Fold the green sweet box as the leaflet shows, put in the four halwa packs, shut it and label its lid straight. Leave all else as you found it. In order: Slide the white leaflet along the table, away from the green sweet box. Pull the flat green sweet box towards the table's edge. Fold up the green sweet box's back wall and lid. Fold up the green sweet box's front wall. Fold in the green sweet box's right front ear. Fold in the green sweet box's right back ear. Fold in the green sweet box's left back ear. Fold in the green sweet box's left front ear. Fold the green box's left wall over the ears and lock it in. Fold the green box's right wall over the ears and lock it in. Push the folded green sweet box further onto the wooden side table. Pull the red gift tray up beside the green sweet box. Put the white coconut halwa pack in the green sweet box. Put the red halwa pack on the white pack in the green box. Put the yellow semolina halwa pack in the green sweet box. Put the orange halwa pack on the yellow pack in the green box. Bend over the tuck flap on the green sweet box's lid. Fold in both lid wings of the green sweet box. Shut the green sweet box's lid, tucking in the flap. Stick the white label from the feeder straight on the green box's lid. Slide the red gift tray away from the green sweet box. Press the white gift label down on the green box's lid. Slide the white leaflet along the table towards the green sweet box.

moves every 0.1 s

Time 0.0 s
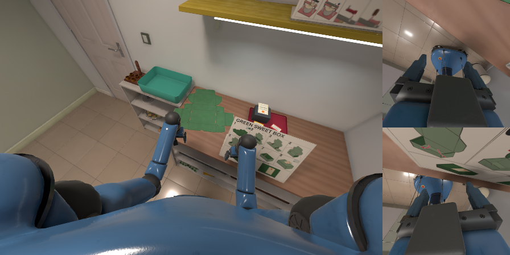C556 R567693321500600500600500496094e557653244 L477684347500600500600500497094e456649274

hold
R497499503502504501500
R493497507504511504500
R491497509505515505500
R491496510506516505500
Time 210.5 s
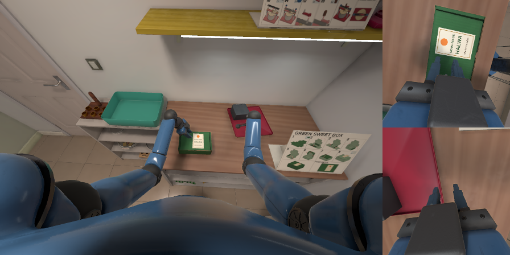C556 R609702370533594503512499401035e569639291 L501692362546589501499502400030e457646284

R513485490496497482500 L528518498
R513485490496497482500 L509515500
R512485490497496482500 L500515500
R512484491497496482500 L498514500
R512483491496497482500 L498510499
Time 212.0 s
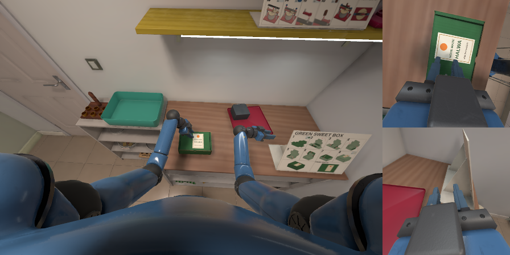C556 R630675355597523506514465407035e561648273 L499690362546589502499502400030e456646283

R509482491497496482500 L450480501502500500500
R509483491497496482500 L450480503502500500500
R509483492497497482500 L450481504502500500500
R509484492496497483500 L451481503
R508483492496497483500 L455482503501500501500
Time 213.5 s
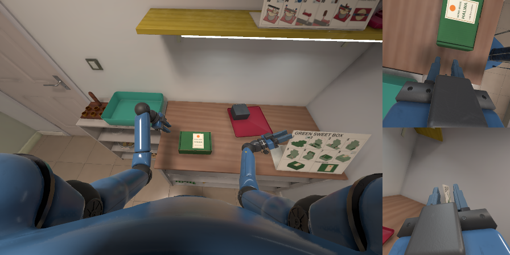C556 R640655346587456521496450413035e564651264 L464676364546589507499508400030e446646283

R525504501
R529504502
R526504501
R516502501
R504501500
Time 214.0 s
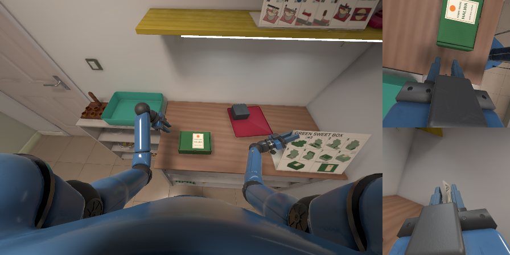C556 R652657347587456521495450414026e569649269 L464676364546589507499508400030e445646283

hold
hold
R500499500
hold
hold
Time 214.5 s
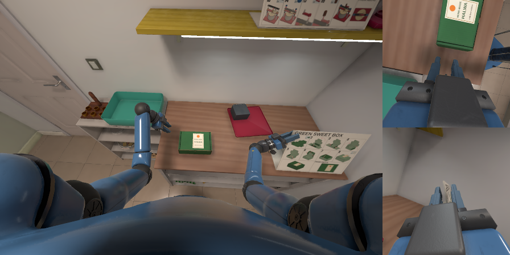C556 R652657347587456521496450413026e569649269 L464676364546589507499508400030e445646284

hold
R500500500500500500496
hold
hold
hold
R500500499500500500496
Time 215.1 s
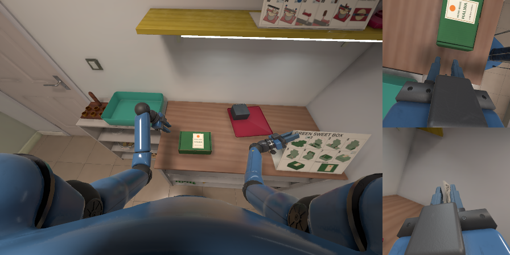C556 R652657347587456521496450413022e569649269 L464676364546589507499508400030e445646284

hold
R500499500500500500496
hold
R500499500500500500496
hold
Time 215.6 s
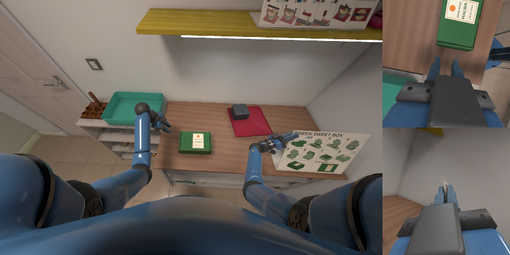C556 R652657347587456521496450414009e569649269 L464676364546589507499508400030e445646284

R500500499500500500497
hold
R500500500
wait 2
R490500500
R479499501
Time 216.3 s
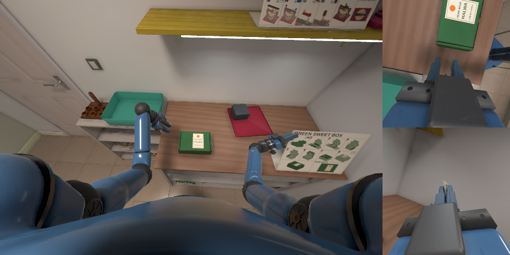C556 R650657347587456521496450413007e568649269 L464676364546589507499508400030e445646283

R467499502
R458499502
R454499502
R453499502
R454499502
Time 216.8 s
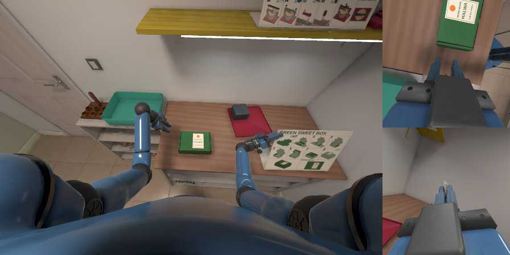C556 R628657348588457521496450414007e561651263 L464676364546589507499508400030e445646284

R455499502
R455499503
R455500503
R454499502
R454499502
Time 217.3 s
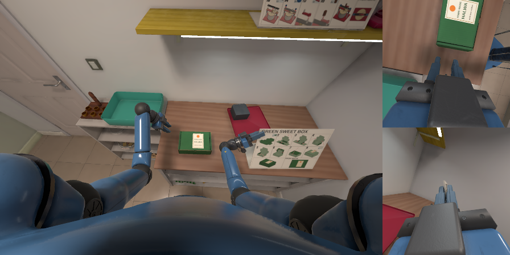C556 R603657349588457522496449414007e555651263 L464676364546589507499508400030e445646283

R454499503
R454499503
R454499503
R455500503
R456499502
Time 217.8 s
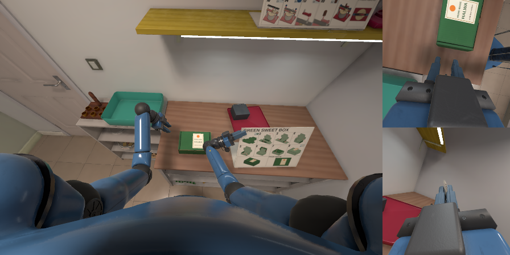C556 R577657350588457522496449414008e549650268 L464676364546589507499508400030e445646283

R458499502501500500500
R464499502
R474499501
R487499500
hold
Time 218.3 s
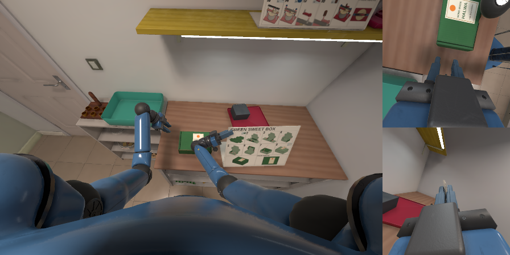C556 R561657350588457521496450414007e542647274 L464676364546589507499508400030e446646283

hold
hold
hold
R500500500
R501500500
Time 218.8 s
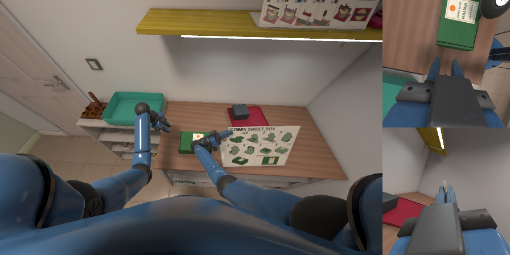C556 R561657351588457521496450414007e541647274 L464676364546589507499508400030e445646283

hold
hold
hold
R500500498500501499500
R500500498500502499500
R499500498500502500500
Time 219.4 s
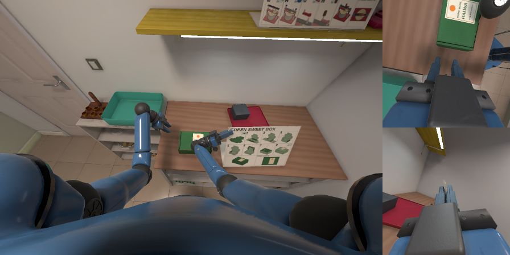C556 R561657350588456520495450414007e541647275 L464676364546589507499508400030e445646283

R499500497500502500500
hold
hold
R500500499
hold
R500500499501501500540
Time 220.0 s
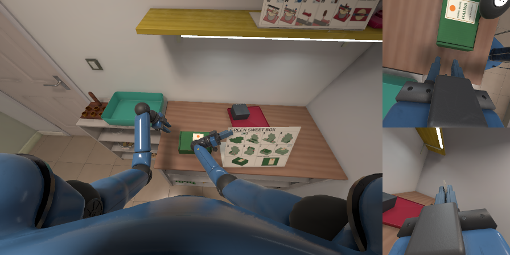C556 R560658350588456520494450414007e541646275 L464676364546589507499508400030e445646283

R500500499501501500540
R500500499500501500540
R500500499500501500540
R500499500501500500535
R500499500
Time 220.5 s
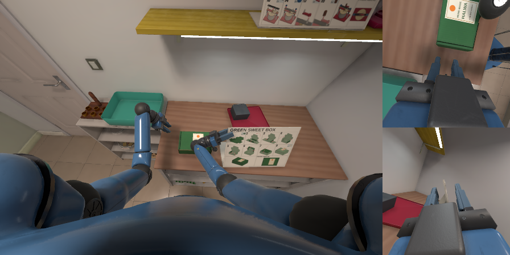C556 R561658350588457519494450413049e541646275 L464676364546589507499508400030e445646284

hold
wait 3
R498498501500500499500
R488491507499497496500
R478484513499493492500
R475481515499492489500
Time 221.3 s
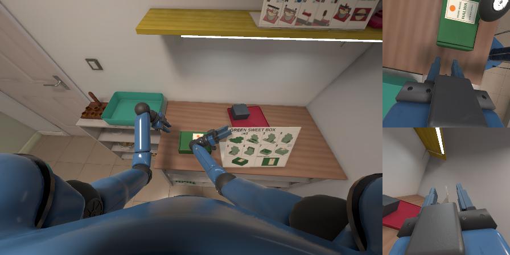C556 R555654353584451524495450414049e539646276 L464676364546589507499508400030e445646283

R475480514499493488500
R477477514499494489500
R479473515500494491500
R481468513500496494500
R482464511500498496500
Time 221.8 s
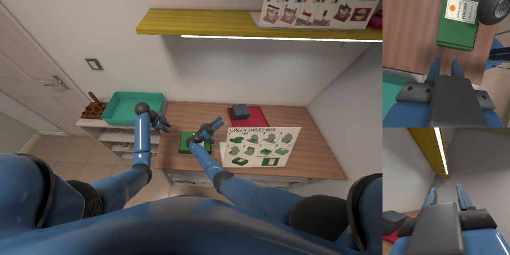C556 R543640361571438532496450413049e537645278 L464676364546589507499508400030e445646283

R482462510500498497500
R484465508
R490478504500499498500
hold
hold
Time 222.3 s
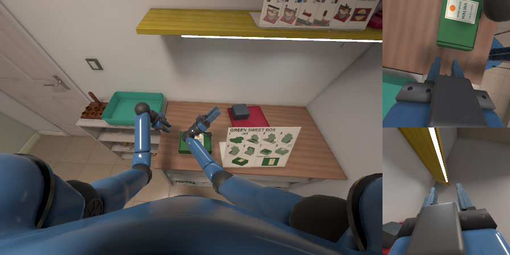C556 R536626364568435534496450413049e537644278 L464676364546589507499508400030e446646284

R501500500500500500500
hold
hold
hold
hold
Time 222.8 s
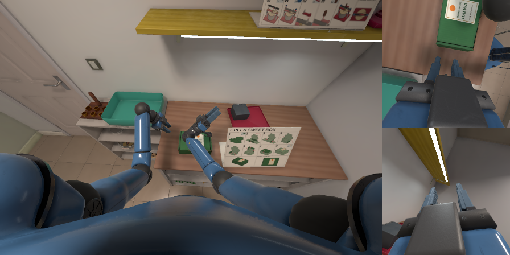C556 R536626364568435534496450413049e537644278 L464676364546589507499508400030e445646283

hold
hold
hold
hold
hold
